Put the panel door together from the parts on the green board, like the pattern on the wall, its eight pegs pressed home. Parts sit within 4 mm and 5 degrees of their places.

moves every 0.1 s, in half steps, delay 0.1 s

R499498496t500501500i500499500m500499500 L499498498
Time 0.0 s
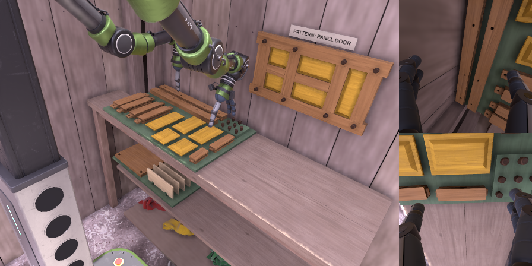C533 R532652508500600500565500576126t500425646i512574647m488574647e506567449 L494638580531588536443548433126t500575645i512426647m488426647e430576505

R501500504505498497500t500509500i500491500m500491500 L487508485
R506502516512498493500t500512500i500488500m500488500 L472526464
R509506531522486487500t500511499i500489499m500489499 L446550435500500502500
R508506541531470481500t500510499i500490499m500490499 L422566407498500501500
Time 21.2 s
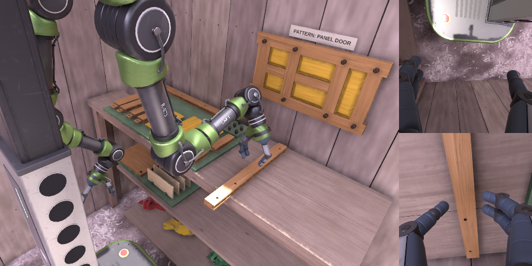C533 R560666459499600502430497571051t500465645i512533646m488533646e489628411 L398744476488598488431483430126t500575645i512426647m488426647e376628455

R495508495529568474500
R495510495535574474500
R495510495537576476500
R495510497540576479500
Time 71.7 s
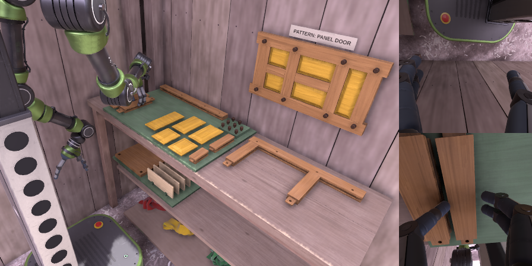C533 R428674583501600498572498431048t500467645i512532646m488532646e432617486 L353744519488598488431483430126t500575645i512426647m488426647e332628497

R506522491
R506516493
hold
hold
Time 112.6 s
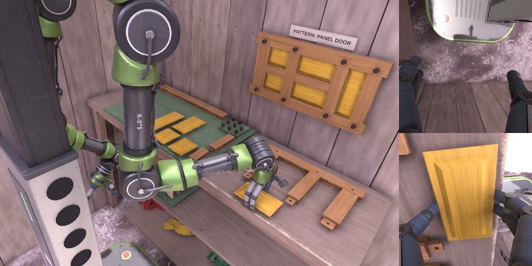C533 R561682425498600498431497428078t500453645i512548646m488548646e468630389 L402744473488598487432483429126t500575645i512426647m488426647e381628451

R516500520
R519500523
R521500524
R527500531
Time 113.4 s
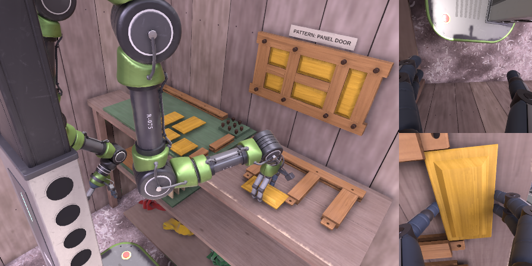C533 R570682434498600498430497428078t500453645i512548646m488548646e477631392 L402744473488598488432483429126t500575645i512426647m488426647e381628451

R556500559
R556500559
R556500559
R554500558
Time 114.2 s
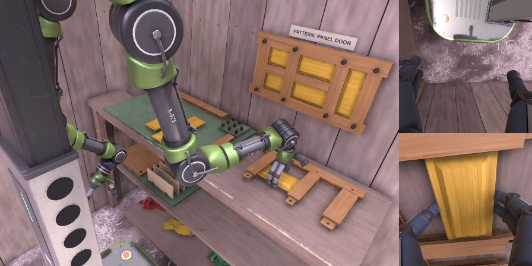C533 R588682453498600498430497428078t500453645i512548646m488548646e498628402 L402744473488598487432483429126t500575645i512426647m488426647e380628451

R536500538
R523500524
R512500511t500518499i500485500m500485500
Rt500506500i500495500m500495500
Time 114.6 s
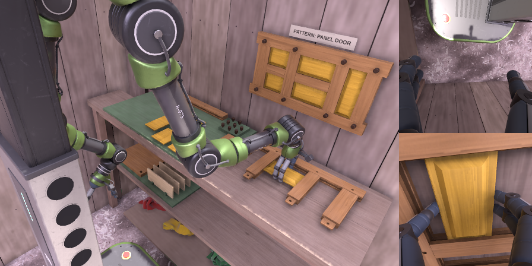C533 R594682459498600498430497428078t500453645i512548646m488548646e506625407 L402744473488598487432483429126t500575645i512426647m488426647e380628451

Rt500499500i500501500m500501500
Rt500498500i500502500m500502500
Rt500497500i500502500m500502500
Rt500496500i500503500m500503500
Rt500493500i500504500m500504500
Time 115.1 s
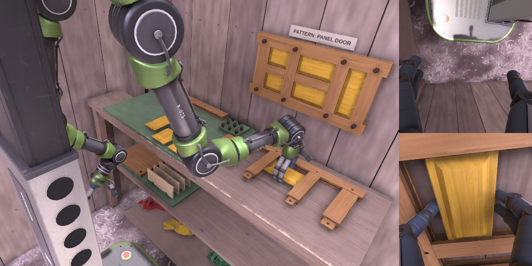C533 R594682459498600498430497428084t500451645i512551646m488551646e507624408 L402744473488598487432482429126t500575645i512426647m488426647e380628451

Ri500502500m500502500
hold
Rt500500501
hold
R498490500t500501500
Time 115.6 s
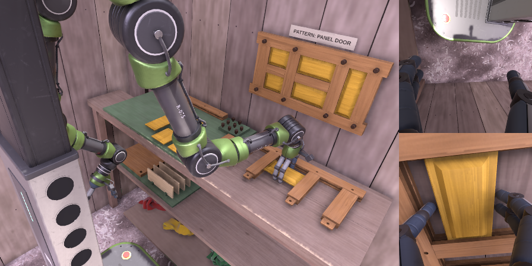C533 R594682459498600498430497428093t500444645i512554646m488554646e506624407 L402744473488598487432483429126t500575645i512426647m488426647e380628451

R498482500t500501500
R498464500
R498448500
R498436500
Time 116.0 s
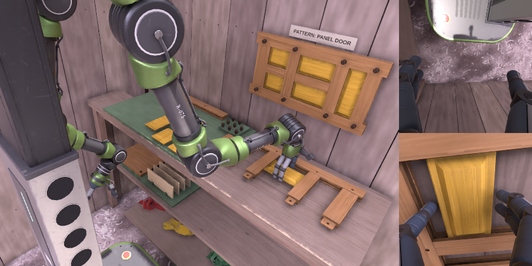C533 R594680459498600498430497428092t500445646i512554646m488554646e506624407 L402744473488598487432482429126t500575645i512426647m488426647e380628451

R498430500
R498438500
R499452498
R499470498
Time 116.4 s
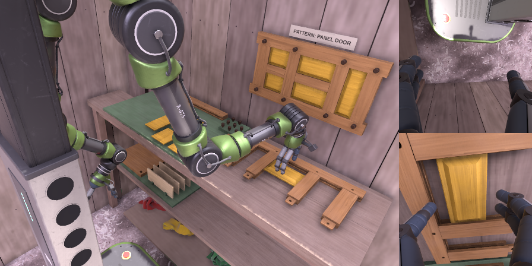C533 R594671459498600498430497428092t500445646i512554646m488554646e507624408 L402744473488598487432483429126t500575645i512426647m488426647e380628451

hold
hold
hold
R498498500
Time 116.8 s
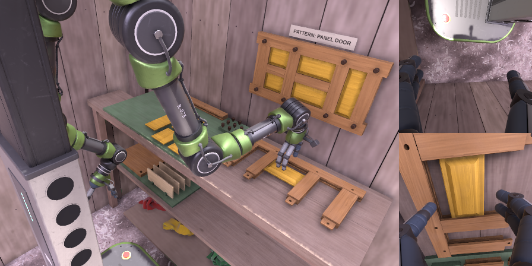C533 R594666459498600498430497428092t500445646i512554646m488554646e507624408 L402744473488598487432483429126t500575645i512426647m488426647e380628451

hold
hold
hold
R498498501
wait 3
R499500498500490500500t500504500i500495500m500495500
R497500495500478500500t500512500i500487500m500487500
R498500491500460498500t500512500i500487500m500487500
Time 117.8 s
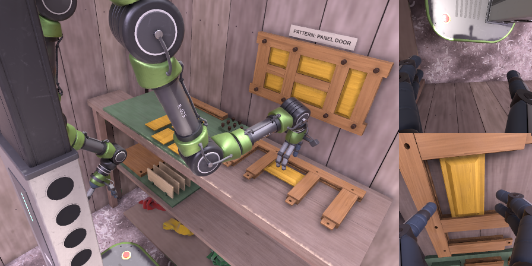C533 R594666460498600498431497428090t500446646i512553646m488553646e508624408 L402744473488598487432483429126t500575645i512426647m488426647e380628451

R499500487500444498500t500512500i500487500m500487500
R499500485500430500500t500512500i500488500m500488500
R500500484500420500500t500512500i500488500m500488500
R502500484500416500500t500502500i500498500m500498500
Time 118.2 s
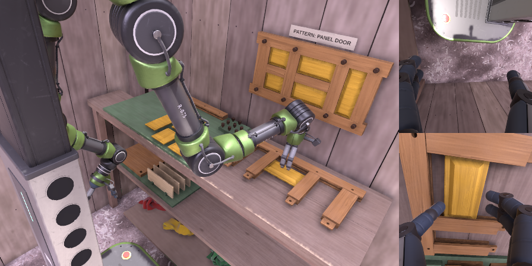C533 R594666458499600498448497415062t500459646i512539646m488539646e509624407 L402744473488598487432483429126t500575645i512426647m488426647e380628451

R502500484502414500500t500509498i500493499m500493499
R500502484502414500500t500502500i500499500m500499500
R500502484502414500500t500510498i500493499m500493499
R500502484500414498500t500501501i500498501m500498501
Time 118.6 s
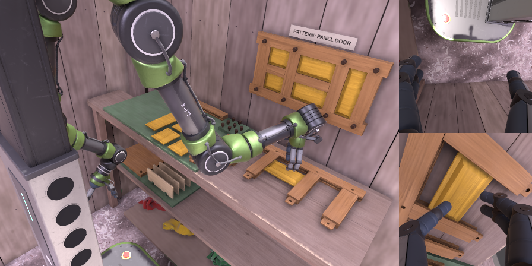C533 R594667455500600497497497400043t500470645i512530646m488530646e514621407 L402744473488598487432483429126t500575645i512426647m488426647e380628451

R500500484501414496500t500506499i500495500m500495500
R497500485504416484500t500497501i500501501m500501501
R497500485509420473500m500501500
R498500483510422465500i500502500
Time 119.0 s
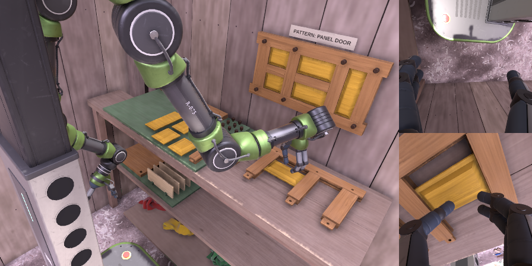C533 R595667453504600498543497410035t500474645i512526646m488526646e519619408 L402744473488598487432483429126t500575645i512426647m488426647e380628451

R498500483508424459500
R500498484505424456500
R499500485501424453500
R499500485497424454500
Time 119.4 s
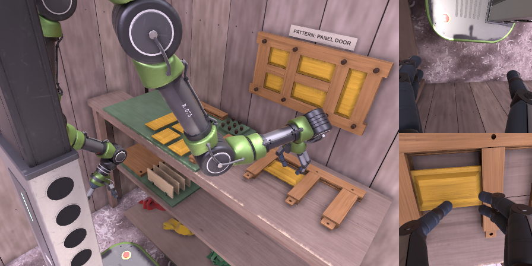C533 R595668451521598508572490432040t500471645i512528647m488528647e515622405 L402744473488598487432483429126t500575645i512426647m488426647e380628451

R499500485491426453500
R499500485486428455500
R501498486481430458500
R501498486476434461500
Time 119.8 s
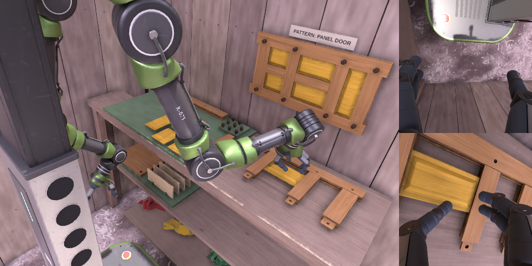C533 R596668448542589519589464471040t500471645i512528646m488528646e508625403 L402744473488598487432483429126t500575645i512426647m488426647e380628451

R503500486472436464500
R503500486466440469500
R504498484463442476500
R504498484462444480500
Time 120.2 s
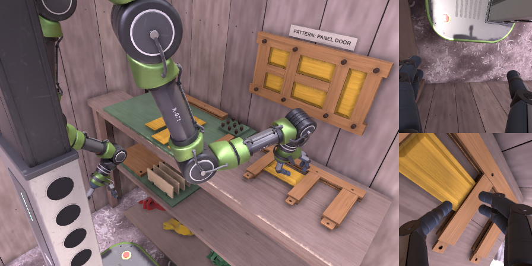C533 R597668446551582524583445510040t500471645i512528646m488528646e504626403 L402744473488598487432483429126t500575645i512426647m488426647e380628451

R506498485461444484500
R506498485460444488500
R506498485457442492500
R506498485455440497500
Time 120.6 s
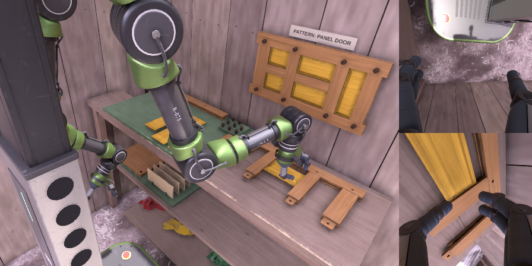C533 R598668444552582523569444546040t500471645i512528646m488528646e504626404 L402744473488598487432483429126t500575645i512426647m488426647e380628451

R506498485456436502500
R504496483455434508500
R500496482456430512500
R495496476456428518500
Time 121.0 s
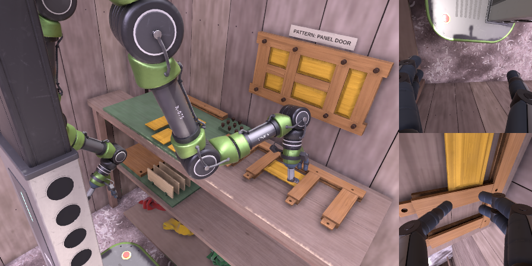C533 R599668442546586520550456575040t500471645i512528646m488528646e506625406 L402744473488598487432483429126t500575645i512426647m488426647e380628451

R491496471459426523500
R484496465462426528500
R481498460466426531500
R479498458469424534500
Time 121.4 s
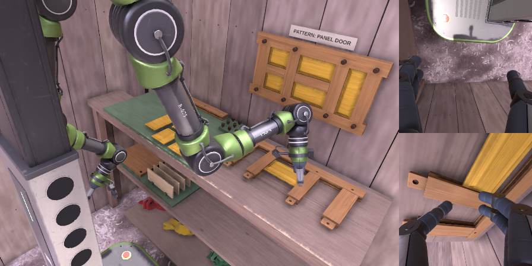C533 R598668437527595513513483598040t500471645i512528646m488528646e509623408 L402744473488598487432483429126t500575645i512426647m488426647e380628451

R478498456473424535500
R474498455480420530500
R473498452487420521500
R471498450491420512500
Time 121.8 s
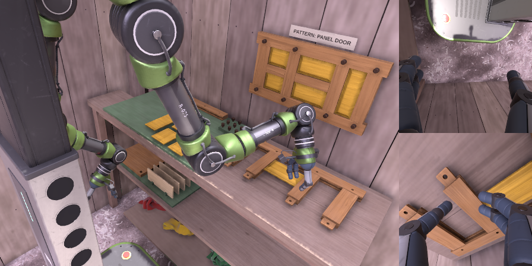C533 R595668431508600506479496598040t500471645i512528646m488528646e509623407 L402744473488598487432483429126t500575645i512426647m488426647e380628451

R471498452495424505500
R475498461498438501500
R482498471498454500500
R490498483500472500500
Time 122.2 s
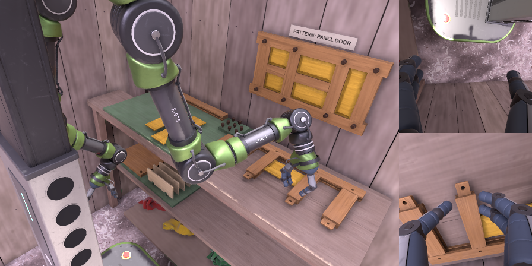C533 R590668423498600502437497577040t500471645i512528646m488528646e501627402 L402744473488598487432483429126t500575645i512426647m488426647e380628451

hold
R497498497500494500500
hold
hold
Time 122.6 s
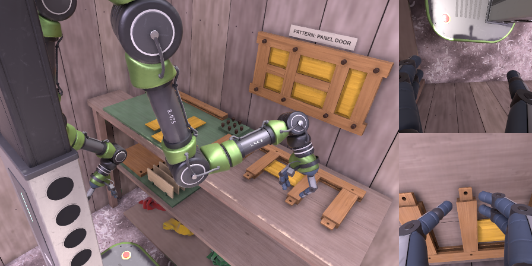C533 R589667421498600502428497569040t500471645i512528646m488528646e498628401 L402744473488598487432482429126t500575645i512426647m488426647e381628451

hold
R488498505500510500500t500492500i500508500m500509500
R478498513500520498500t500483500i500517500m500517500
R458496527505538489500t500477500i500524500m500524500
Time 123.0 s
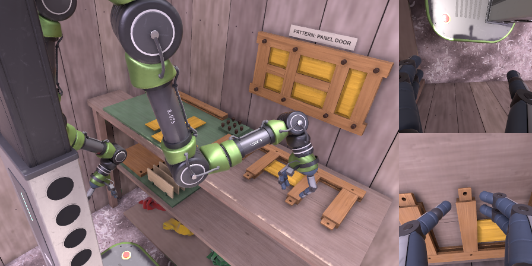C533 R588667421498600501429497570049t500467646i512532647m488532647e498628401 L402744473488598487432483429126t500575645i512426647m488426647e380628451

R442496537512554478500t500482500
R429494545520566470500
R423496547525570467500
R422496549530572468500m500502500
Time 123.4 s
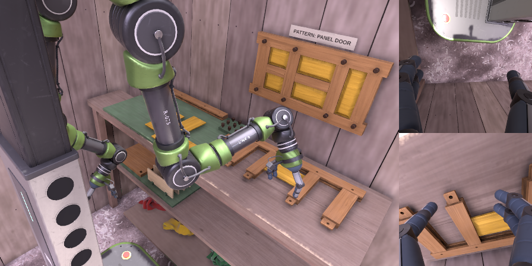C533 R581667427508600506448499585089t500447646i512552647m488552647e492629400 L402744473488598487432482429126t500575645i512426647m488426647e380628451

R424496549536574472500i500501500
R427496548543574475500
R427496544546572478500
R429498545551570484500
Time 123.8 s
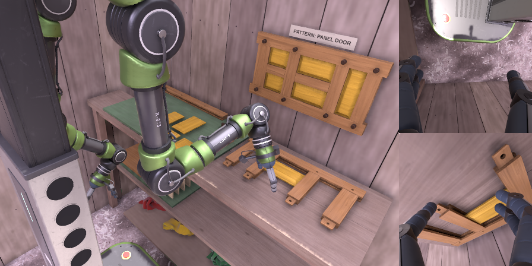C533 R569666435529594516484488598091t500446646i512553647m488554647e481631395 L402744473488598487432483429126t500575645i512426647m488426647e380628451

R429498545554568489500
R427498546556564499500
R424498549556558507500
R419498552555554518500
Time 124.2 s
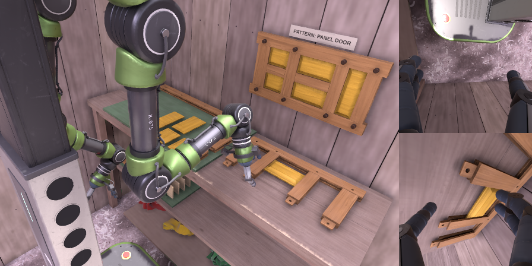C533 R557666444546584529523457588091t500446646i512553647m488554647e473631389 L402744473488598487432483429126t500575645i512426647m488426647e380628451

R416500558554548525500
R413500561550544533500
R413498563546542538500
R413498563541540545500
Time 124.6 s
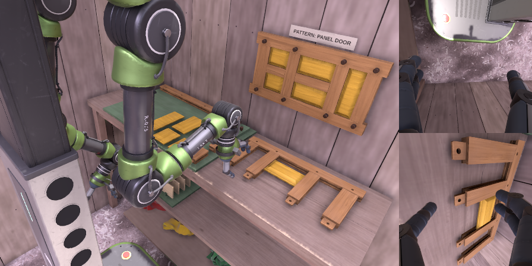C533 R544666454545580540550440563091t500446646i512553647m488554647e468630383 L402744473488598487432483429126t500575645i512426647m488426647e381628451

R413498563536542548500
R415498564530544553500
R417500562528548554500
R424498560517552556500
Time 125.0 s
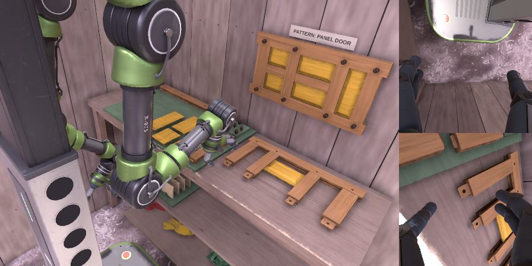C533 R529666464535582546577447536091t500446646i512553647m488554647e468630382 L402744473488598487432483429126t500575645i512426647m488426647e381628451

R429498557507558557500
R431496555496562559500
R431498555488566557500
R430496557483568552500
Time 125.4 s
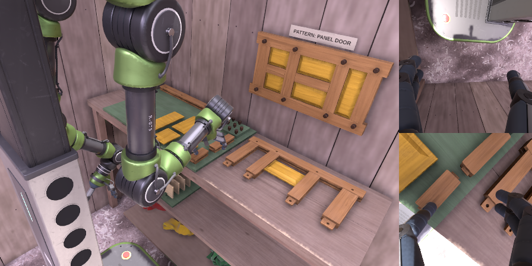C533 R518666473523589540596473505091t500446646i512553647m488554647e471630384 L402744473488598487432483429126t500575645i512426647m488426647e380628451

R429498557478570548500
R426498558473572543500
R424498558468574538500
R422498559464574530500
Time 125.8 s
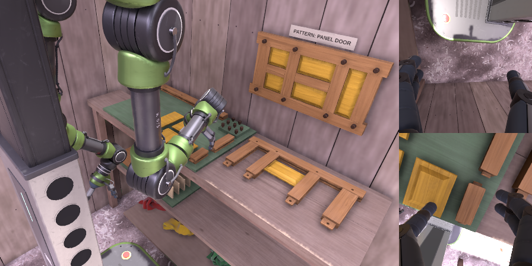C533 R506666482511597522595496469091t500446646i512553647m488554647e476631390 L402744473488598487432483429126t500575645i512426647m488426647e380628451

R427498556464570522500
R437498548471558516500
R452498536484544508500
R469498519493528504500
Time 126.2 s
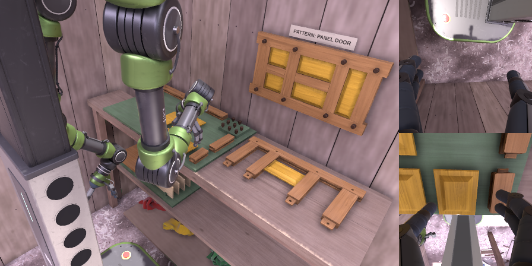C533 R495666491503600500578498437091t500446646i512553647m488554647e479630399 L402744473488598487432482429126t500575645i512426647m488426647e380628451

R484498506
hold
hold
hold
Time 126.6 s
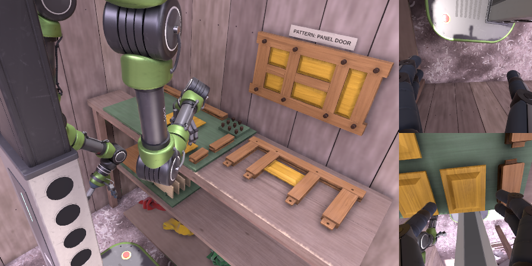C533 R492666492502600498572498431091t500446646i512553647m488554647e480630401 L402744473488598487432483429126t500575645i512426647m488426647e380628451

hold
hold
hold
R501498496
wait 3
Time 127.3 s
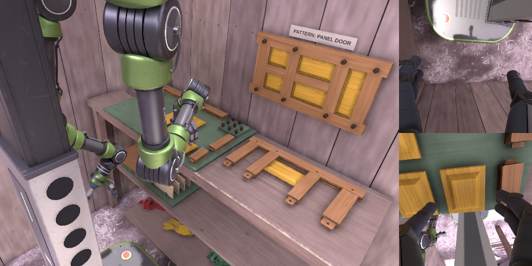C533 R493666492501600498572498431091t500446646i512553647m488554647e479630401 L402744473488598487432483429126t500575645i512426647m488426647e380628451

hold
R500510500
R500522500
R500536500
R500546500
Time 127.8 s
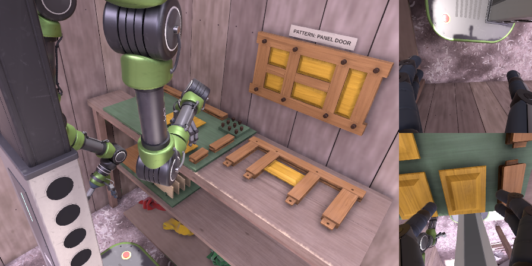C533 R493668493502600498572498431091t500446646i512553647m488554647e479630401 L402744473488598487432483429126t500575645i512426647m488426647e381628451

R500550500
R498548500
R499538498
R499528498
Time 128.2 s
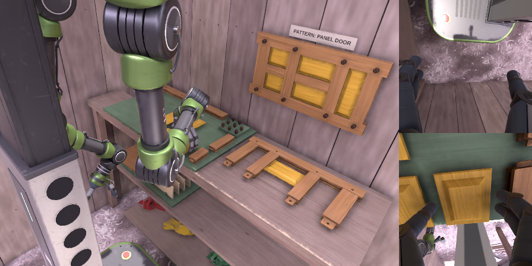C533 R493675493501600498572498431091t500446646i512553647m488554647e479630400 L402744473488598487432483429126t500575645i512426647m488426647e380628451

R500516498500498498500
hold
hold
R498500500500500500500
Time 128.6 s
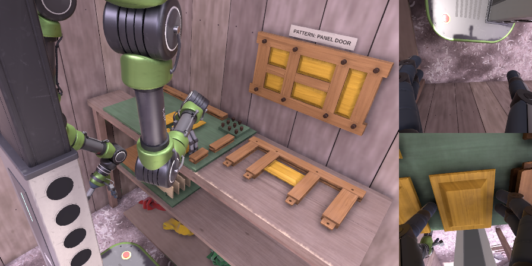C533 R493678493502600498572497431091t500446646i512553647m488554647e479630399 L402744473488598487432483429126t500575645i512426647m488426647e380628451

Rt500503500i500496500m500496500
Rt500511500i500488500m500488500
Rt500511500
R500498498t500504500i500497500m500497500
Rt500513499i500492500m500492500
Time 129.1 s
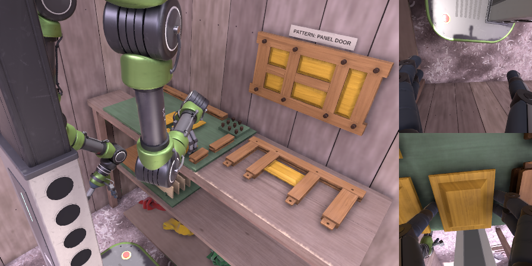C533 R493679493502600498572497431080t500451646i512548647m488548647e479630400 L402744473488598487432483429126t500575645i512426647m488426647e380628451

Rt500522498i500485499m500485499
Rt500522498i500483499m500484499
Rt500524497i500479498m500480498
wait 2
R499488498
R499476498
R503454495500502500500
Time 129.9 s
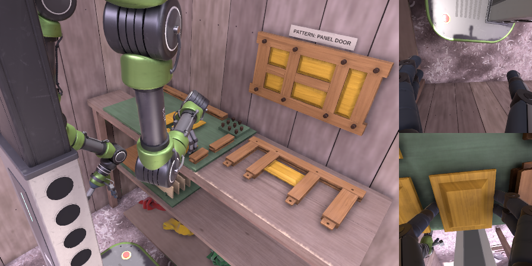C533 R493678493502600498572497431078t500452645i512548646m488547647e479630400 L402744473488598487432483429126t500575645i512426647m488426647e380628451

R511438488500506500500
R530432470500516500500
R552438449500526500500
R577452422500538500500
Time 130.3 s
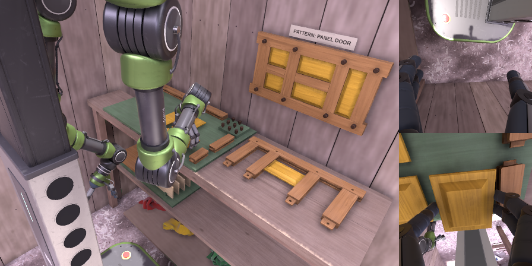C533 R495669490502600498569497428078t500452645i512548646m488547647e479630399 L402744473488598487432482429126t500575645i512426647m488426647e380628451

R595468404500546500500
R609484389498554500500
R615492384498558500500
R620498381499560498500
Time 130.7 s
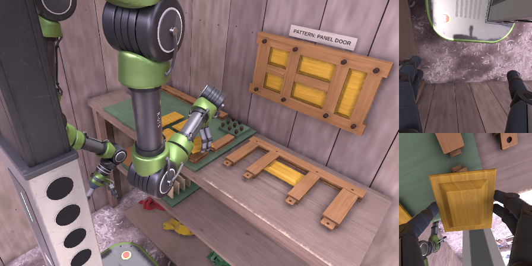C533 R511664475501600498549498413078t500452645i512548646m488547647e476631391 L402744473488598487432483429126t500575645i512426647m488426647e381628451

R620498379499560498500
R622500379499560498500
R622500379498560500500
R622500379498560500500
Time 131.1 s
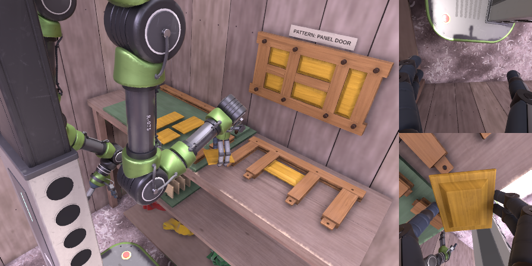C533 R530664457500600498517498402078t500452645i512548646m488547647e471630386 L402744473488598487432483429126t500575645i512426647m488426647e381628451

R622500379499560498500
R622500379499560498500
R622500379499560498500
R622500379498560500500
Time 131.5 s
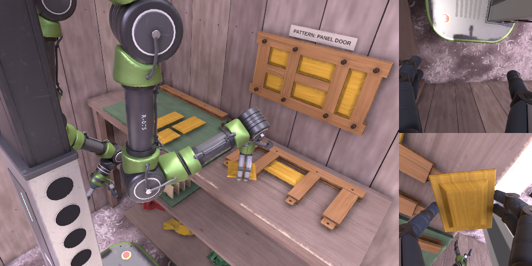C533 R547664440499600498489498401078t500452645i512548646m488547647e470630389 L402744473488598487432483429126t500575645i512426647m488426647e380628451

R622500378498560500500
R622500378498560500500
R622502379499560498500
R614508388499554498500
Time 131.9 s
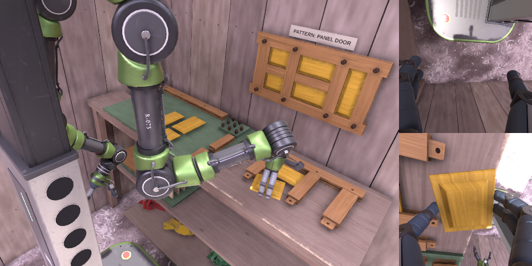C533 R568664418498600498453497412078t500452645i512548646m488547647e478631392 L402744473488598487432483429126t500575645i512426647m488426647e380628451

R603520398499546498500
R585538414499532498500
R568554434498520500500
R546566456
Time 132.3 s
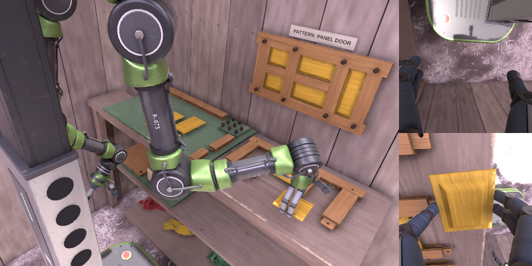C533 R584668403498600499433497425078t500452645i512548646m488547647e489630392 L402744473488598487432483429126t500575645i512426647m488426647e380628451

R527568472
R514562485
R506548493499500498500
R500532498
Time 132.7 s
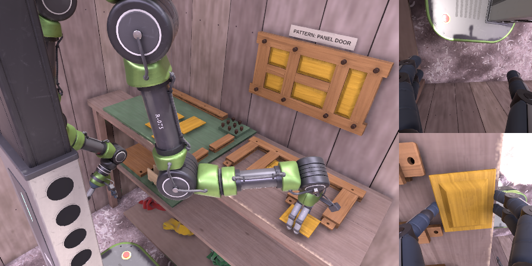C533 R589678398497600498431497427078t500452645i512548646m488547647e493629391 L402744473488598487432483429126t500575645i512426647m488426647e380628451

R498520500
hold
hold
hold
